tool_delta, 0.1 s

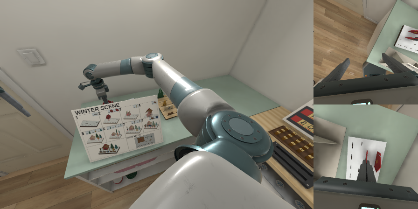R -346 537 536, 0 100 0, -45 0 89, 2. L -568 326 227, 0 100 -1, 61 0 79, 128. Base. Head -47 44. Camera 634, 0 70 72, 100 0 0

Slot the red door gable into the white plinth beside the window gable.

R500500505500500500498 L500500500 B500500500 E501500
